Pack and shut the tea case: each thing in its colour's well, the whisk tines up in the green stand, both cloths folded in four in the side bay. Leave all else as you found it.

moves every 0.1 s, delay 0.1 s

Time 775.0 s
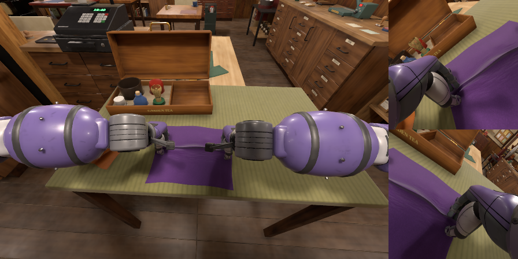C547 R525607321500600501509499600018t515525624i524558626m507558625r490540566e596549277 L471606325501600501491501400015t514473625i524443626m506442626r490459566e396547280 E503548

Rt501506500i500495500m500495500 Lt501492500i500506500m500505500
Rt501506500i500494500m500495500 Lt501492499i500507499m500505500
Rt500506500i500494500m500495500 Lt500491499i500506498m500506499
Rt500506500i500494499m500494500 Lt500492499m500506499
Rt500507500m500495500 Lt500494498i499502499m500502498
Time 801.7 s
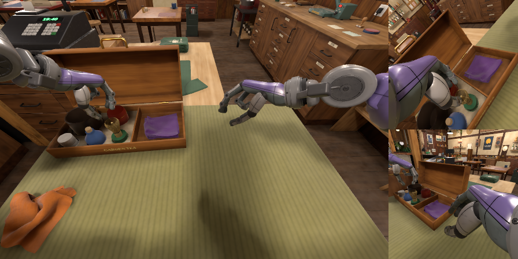C547 R523569323440579490459480589030t515524625i524569626m506570625r490540566e615529257 L434570330500600501468501405030t515476624i524431625m506430625r490460566e376522251 E503548

R526503496493516507500
R526501495493516507500
R527501495493516507500
R525501495493516507500
R525502495493516507500
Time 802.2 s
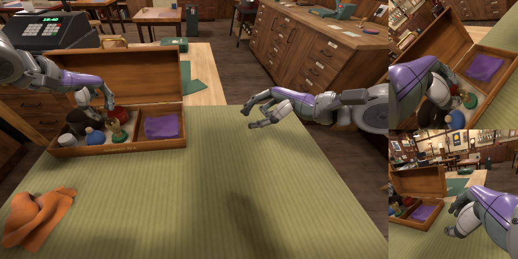C547 R537569321428570501490489599030t515524625i524569626m506570625r490540566e621530241 L434570330500600500471500404030t515476624i524431625m506430625r490460566e376522251 E503548

R524501496494515507500
R522501496494514506500
R516501497495511505500
R510501498497507503500
R505500499 L500500500
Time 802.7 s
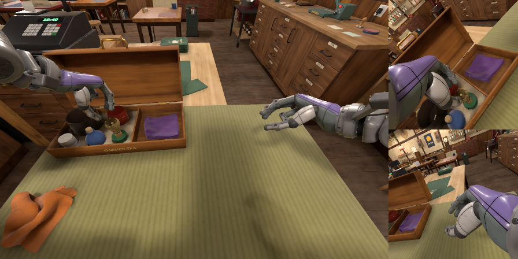C547 R547570319422562512515499599030t515524625i524569626m506570625r490540566e623531229 L434570330500600500471500404030t515476624i524431625m506430625r490460566e376522251 E503548

hold
hold
hold
B497501501
B488503502
B476506505
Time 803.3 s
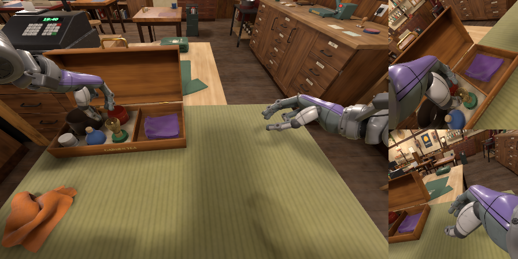C547 R548570319422562513516500599030t515524625i524569626m506570625r490540566e623531227 L434571330500600500471500404030t515476624i524431625m506430625r490460566e376522251 E503548

B463510507
B453512510
B445514511
B440515512
B438516512
